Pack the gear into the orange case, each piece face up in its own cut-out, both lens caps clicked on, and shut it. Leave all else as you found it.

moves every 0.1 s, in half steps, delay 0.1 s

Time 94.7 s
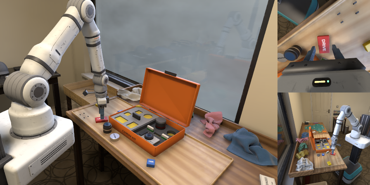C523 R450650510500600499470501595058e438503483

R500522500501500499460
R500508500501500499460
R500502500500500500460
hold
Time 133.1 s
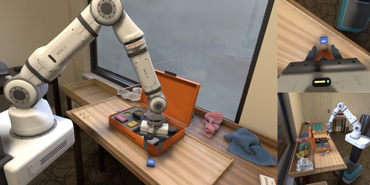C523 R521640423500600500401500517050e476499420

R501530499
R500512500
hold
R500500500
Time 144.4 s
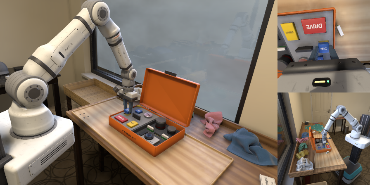C523 R489639512500600500431500572035e455505472

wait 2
R497504500
R497508500
R500510500
R500508500
R500510500
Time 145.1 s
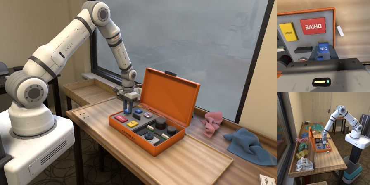C523 R489641513500600500431500572035e455506473

R499510499
R500510500
R500508500
hold
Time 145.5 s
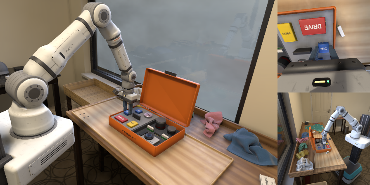C523 R489643513500600500431500572035e456507474

hold
R500500500
hold
R500500500500500500510
R500498500500500500507
hold
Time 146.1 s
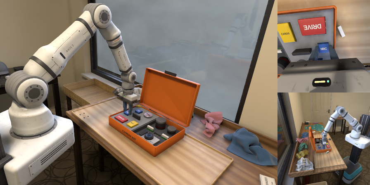C523 R489643513500600500431500572035e456507474

hold
hold
hold
R501488499
R497476500501498501500
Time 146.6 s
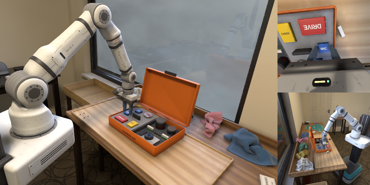C523 R489643513500600500431500572042e456507474

R487466505501490501500
R472466510500480500481
R447476519499462499500
R429492527500446500500
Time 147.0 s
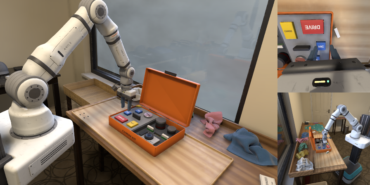C523 R485636514500600500423500564042e453503472

R429500530499446501500
R443506523499458501500
R467518513500474500500
R486530503
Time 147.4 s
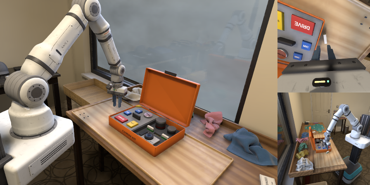C523 R471637519500600499406500534023e445501476

R497530500
R499522501
hold
R500502500
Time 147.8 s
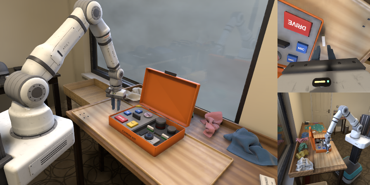C523 R471643520500600500405500532023e446504479

hold
hold
R499504499
R499510499
R500520500
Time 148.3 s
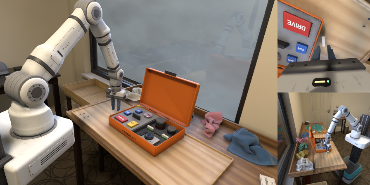C523 R470643520500600500405500532023e446505479

R500530500
R500536500
R500536500
R500526500
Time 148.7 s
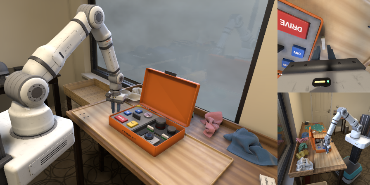C523 R471650520500600500405500532023e448509482

R500512500500500500477
R500504500
hold
hold
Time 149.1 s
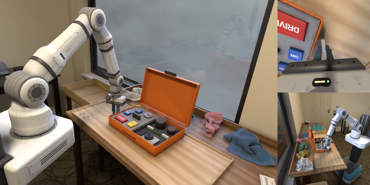C523 R471653520500600499405500532012e449512484

hold
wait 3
R499486499
R499468499
R500436500
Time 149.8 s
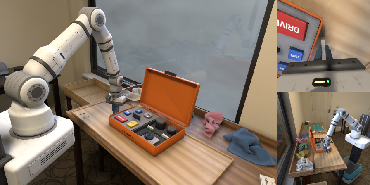C523 R470652520500600499405500532011e448511483

R503414497500498500500
R512422481500490500500
R525446461500480500500
R548474433499464501500
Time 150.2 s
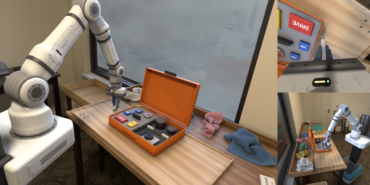C523 R471637518500600500404500529011e445500476

R567492410499452501500
R582500399500448500500
R591500399501446499500
R603500407499444499500
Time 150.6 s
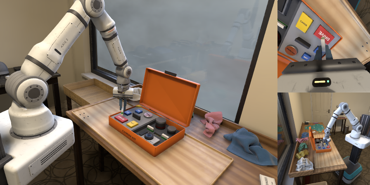C523 R485633501499600500400499498011e452497465

R611500415499444499500
R619502425499444499500
R625500433500446500500
R617502445500450500500
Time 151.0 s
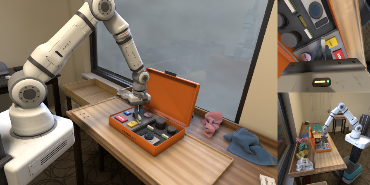C523 R508633483499600500409499458011e464499453

R599506458500456497500
R561524475500470497500
R529542489500484497500
R510546498
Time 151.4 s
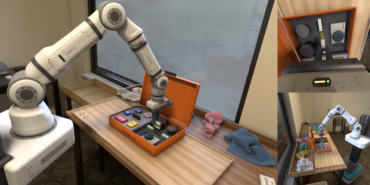C523 R528635474499600500426499432011e475506448

R501534501
R499516501
hold
hold
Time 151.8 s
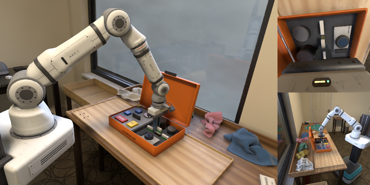C523 R530643474500600500428500431011e478511449

R500502500
R499504501
R499508501499500501500
R497510500
R500510500
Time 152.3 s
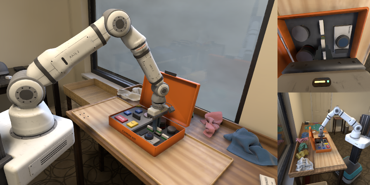C523 R529644474500600500428499431011e479512449

R500510500
R500510500
R500510500
R500510500
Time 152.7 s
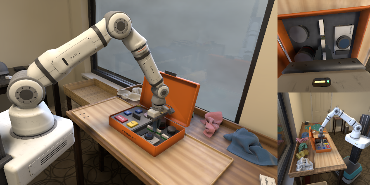C523 R529646474499600499428499431011e480514450

R499510499
R499510499
hold
hold
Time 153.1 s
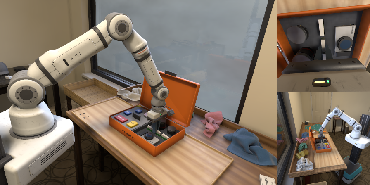C523 R529648474499600499428499431011e481515450

R500502500500500500510
R500502500500500500507
hold
hold
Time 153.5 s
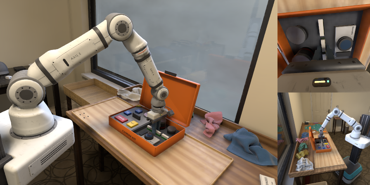C523 R529649474499600499428499431019e481515450

R500498500
hold
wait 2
R500490500
R500476500
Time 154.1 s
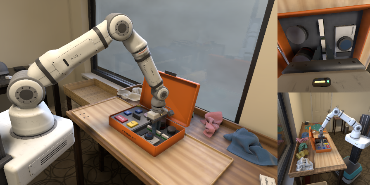C523 R529649474499600499428499431018e481515450

R500448500500502500500
R500424503501504501500
R500408508501518501500
R502404518501534501540
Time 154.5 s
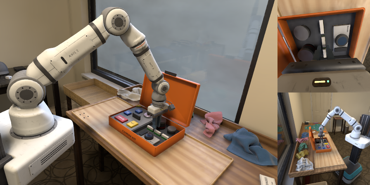C523 R529639474499600500427499432018e477509448

R503402532503548503540
R506402544503560503540
R509404552503566503540
R515404557504568501540
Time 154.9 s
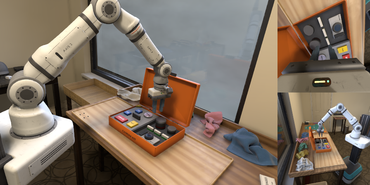C523 R530618480498600502408499460036e468499447

R522404564504568501540
R528404570504568501540
R535406576504568498534
R541406582504568498500
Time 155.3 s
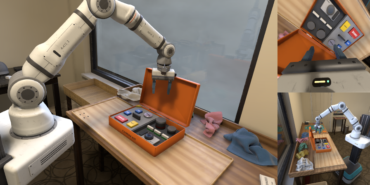C523 R534597494499600505400499509072e464496449

R546404586504566498500
R548408583504564498500
R542420569503556497500
R533436553503544497500
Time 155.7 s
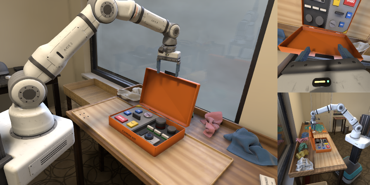C523 R543576512504600507416500555097e466502456

R518470530501526499500
R509502511501512499500
R503514503
R500510500
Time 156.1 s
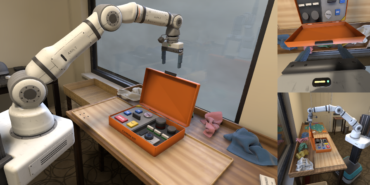C523 R548569519507600507431500572097e469508461

R500506500
hold
hold
hold
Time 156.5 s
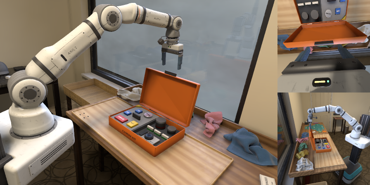C523 R548570519507600507431500572097e469508461

R503508503
R503516506
R503532506
R500542503
R500536500
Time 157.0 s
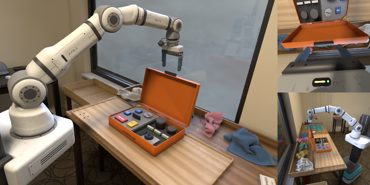C523 R548574520507600507431500572097e470509461

R499522499500500500460
R499508499500500500460
R500502500500500500460
R500500500500500500460
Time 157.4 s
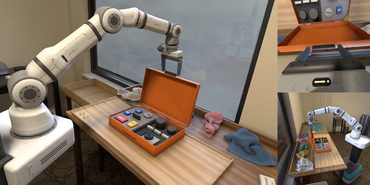C523 R548579520507600507431500572094e470510462

R500500500500500500460
R500500500501500501490
R500500500501500501490
R500500500501500501490
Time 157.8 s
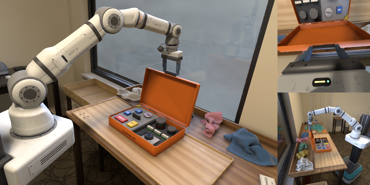C523 R548580520507600507431500572080e470510462

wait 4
R496498499
R493496496
R483494487500500503500
R471492473
R453490457499500504500
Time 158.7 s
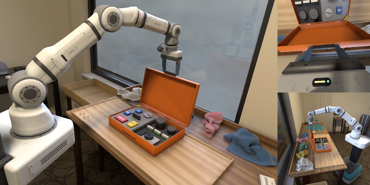C523 R547579519507599507431500572080e469508461

R438492443497500503500
R427498432496500504500
R422506428
R421516427496500504500
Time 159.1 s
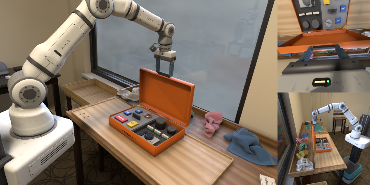C523 R535578508506600506431500572080e459495453

R421524427
R424534429496500504500
R427542432
R430552435496500504500
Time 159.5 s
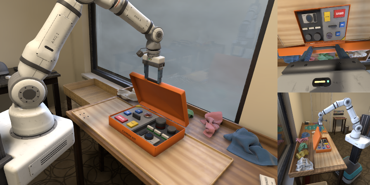C523 R519584492504600504431500572080e448484444

R433560437496500504500
R438568443495500506500
R443576447
R449582452496500504500
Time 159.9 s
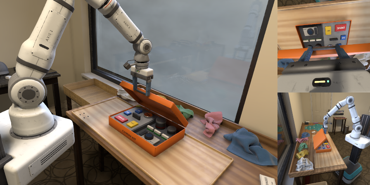C523 R505597478503600503431500572080e443480439

R455588458495500506500
R460594463
R468598470
R475594477
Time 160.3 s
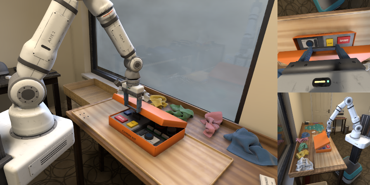C523 R495616469501600501431500572080e448483440

R482586484
R490568490
R494548495
R497532497
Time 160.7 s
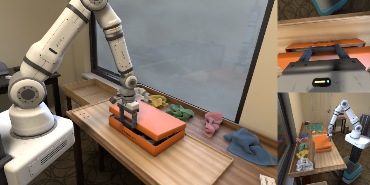C523 R492634465501600501431500572080e459491445

R497522500
R497518500
R497518500
R499520501
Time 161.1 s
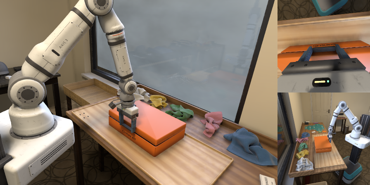C523 R491639465501600501431500572080e462494447

R499520501
hold
hold
R499506501
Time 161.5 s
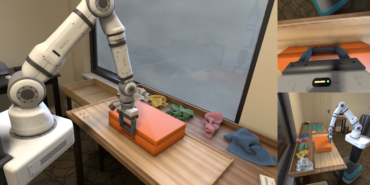C523 R491641465501600500431500572080e463495448

R499500501500500503516
hold
R499498501
hold
